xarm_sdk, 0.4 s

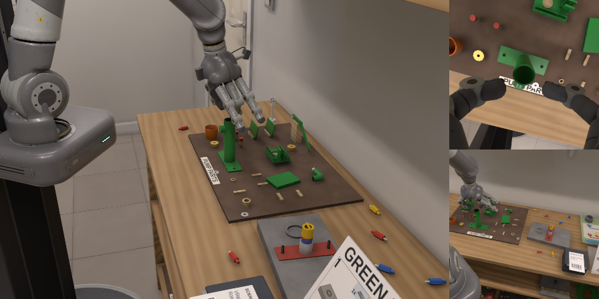R 398 345 171, 13 15 -98, 77 -64 1, 42, tips 0 -34 158, 30 124 157, 0 32 160, -30 124 157. Camera 818 -793 675, -31 83 -46, 94 35 0
arm.set_servo_cartesian([397.8, 344.9, 170.9, 179.7, -11.7, 50.3])
arm.set_gripper_position(235)
arm.move_thumb(0.0, -33.7, 158.1)
arm.move_index(30.3, 124.3, 157.3)
arm.move_middle(0.0, 31.8, 160.4)
arm.move_ring(-30.3, 124.5, 157.0)

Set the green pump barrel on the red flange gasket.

arm.set_servo_cartesian([399.1, 344.6, 167.3, 179.8, -11.9, 50.3])
arm.set_gripper_position(236)
arm.move_thumb(0.0, -33.8, 158.2)
arm.move_index(30.3, 124.0, 157.7)
arm.move_middle(0.0, 31.9, 160.3)
arm.move_ring(-30.3, 124.4, 157.0)
